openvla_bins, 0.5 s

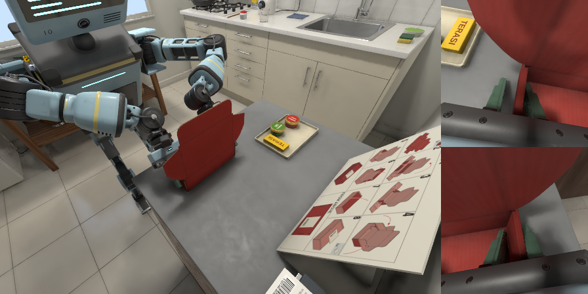R -117 105 622, 45 88 12, -71 44 -54, 30. L 37 -3 722, 57 80 20, -70 59 -39, 30. Base. Camera 532, -5 -71 -70

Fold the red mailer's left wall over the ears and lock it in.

129 135 135 128 126 128 69 129 135 136 128 128 128 70 128 128 128
